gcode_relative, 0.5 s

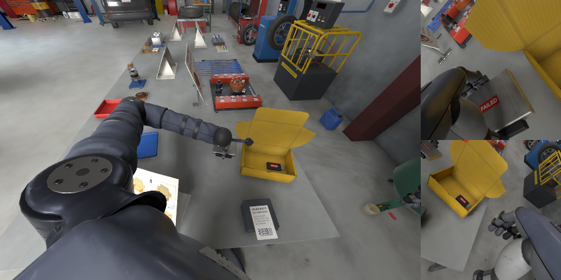R 406 -272 1184, 0 0 -100, 82 58 0, 67, tips 15 6 124, 21 88 126, 4 88 125, -13 89 122, -28 90 109. L 511 238 932, 0 0 -100, -91 -42 0, 91, tips 14 4 124, 21 -102 125, 4 -102 125, -13 -102 122, -28 -97 106. Base. Head 36 49. Camera 114 45 1498, 53 38 -76, 58 -81 0

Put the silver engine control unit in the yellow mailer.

T2 G91 G1 X59.3 Y-103.7 Z-1.7 A0.2 B0.2 C-0.7 S76.1
T2 M100 (thumb) 1.4 -0.2 0.8
